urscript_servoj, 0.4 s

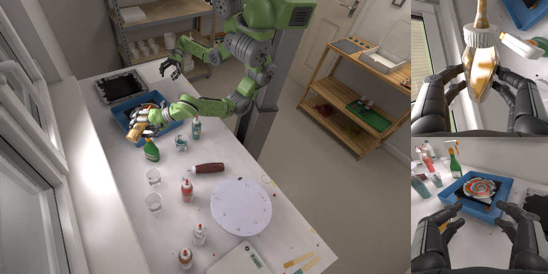R joints 53 -29 55 62 116 -138 41, 401 -268 163, 48 77 -42, 85 -53 0, 60, tips 18 -38 147, 18 38 147, -18 38 147, -18 -38 147. L joints 30 -36 61 97 61 -91 -5, 530 293 311, 81 -17 -57, -56 6 -82, 44, tips 18 30 146, 18 -30 146, -18 -31 146, -18 32 147. Torso joints 812. Base. Camera 381 953 1030, -13 -62 -77, -99 14 5
servoj([0.9240, -0.4994, 0.9587, 1.0739, 2.0165, -2.4053, 0.7224]) # right
rq_move(133) # right
set_thumb([0.018, -0.038, 0.147]) # right
set_index([0.018, 0.038, 0.147]) # right
set_middle([-0.018, 0.038, 0.147]) # right
set_ring([-0.018, -0.038, 0.147]) # right
servoj([0.5151, -0.6323, 1.0646, 1.6862, 1.0734, -1.5952, -0.0914]) # left
rq_move(166) # left
set_thumb([0.018, 0.030, 0.146]) # left
set_index([0.018, -0.030, 0.146]) # left
set_middle([-0.018, -0.031, 0.146]) # left
set_ring([-0.018, 0.032, 0.147]) # left
set_torso([0.812])
set_base([0.000, 0.000, 0.0000])

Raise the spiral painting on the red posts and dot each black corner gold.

servoj([0.9246, -0.4997, 0.9588, 1.0738, 2.0176, -2.4062, 0.7224]) # right
set_index([0.018, 0.037, 0.147]) # right
servoj([0.1636, -0.6403, 0.9237, 1.8267, 0.6983, -1.3485, -0.3933]) # left
rq_move(196) # left
set_thumb([0.018, 0.026, 0.146]) # left
set_index([0.018, -0.024, 0.145]) # left
set_middle([-0.018, -0.024, 0.145]) # left
set_ring([-0.018, 0.023, 0.145]) # left
set_base([0.000, 0.000, 0.0001])
